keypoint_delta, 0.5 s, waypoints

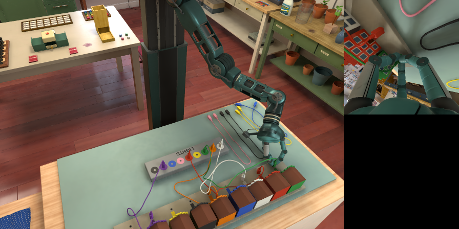R 400 814 573, 17 86 -49, 69 25 68, 1, tips 0 -12 152, 1 1 148, -12 7 152. Base. Camera 1708, 0 70 72, 100 0 0

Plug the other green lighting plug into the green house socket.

R500515499494497493508502506t500520488i483490486m525485482 B500500500
